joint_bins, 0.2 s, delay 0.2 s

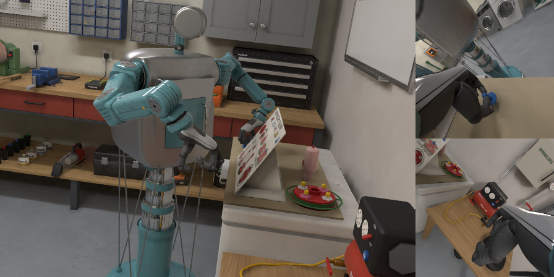R joints 82 43 -44 51 87 -88 -50, 601 -379 261, 0 0 -100, 61 79 0, 26, tips 16 18 107, 16 75 108, 6 44 74. L joints 90 130 -124 107 116 -73 -131, 49 485 37, 0 -1 -100, 6 100 -1, 1, tips 18 -34 106, 19 -56 109, 7 -44 67. Torso joints 353. Base. Camera 1337 -1129 682, -66 69 -29, 70 71 10

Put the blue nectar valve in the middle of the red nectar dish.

128 128 128 128 128 128 128 69 128 128 128 128 128 128 128 128 128 134 106 138 110 145 116 139 0 128 128 128 128 128 128 128 128 127 128 128 128 128
